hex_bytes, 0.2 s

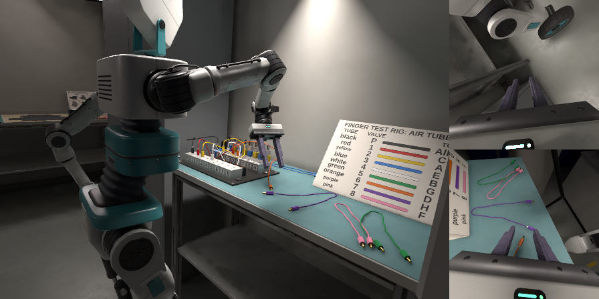R 197 259 955, 18 78 -60, -96 -1 -29, 50. L -468 695 1182, 51 85 13, -84 52 -16, 30. Base. Camera 1207, 1 21 98, 100 -5 0

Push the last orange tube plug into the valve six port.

74F7F08BA8048388039B1800800800800800800C4C800800800
